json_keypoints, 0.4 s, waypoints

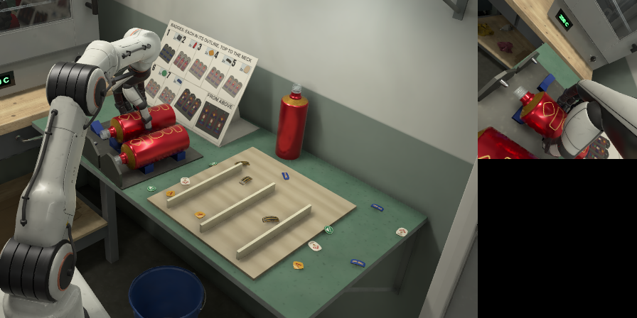R 558 527 83, 22 -18 -96, -8 98 -20, 76, tips 22 17 177, 30 115 178, 6 115 178, -18 113 173, -39 112 155. Base. Camera -144 -826 949, 53 65 -55, 80 -60 7
{"arm": {"points": [530.8, 548.4, 198.0, 561.7, 479.6, 93.0, 553.8, 573.7, 73.3], "thumb": [21.8, 17.5, 176.6], "index": [29.6, 115.2, 178.0], "middle": [6.1, 115.2, 178.2], "ring": [-17.5, 112.6, 172.8], "little": [-39.4, 111.9, 155.0]}, "base": [0.0, 0.0, 0.000]}

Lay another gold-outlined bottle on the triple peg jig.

{"arm": {"points": [522.5, 545.3, 190.6, 555.9, 483.8, 85.0, 549.0, 563.1, 67.9], "thumb": [20.1, 48.5, 171.6], "index": [29.8, 97.5, 176.0], "middle": [5.7, 106.0, 176.7], "ring": [-17.0, 107.6, 172.3], "little": [-39.4, 111.7, 155.0]}}
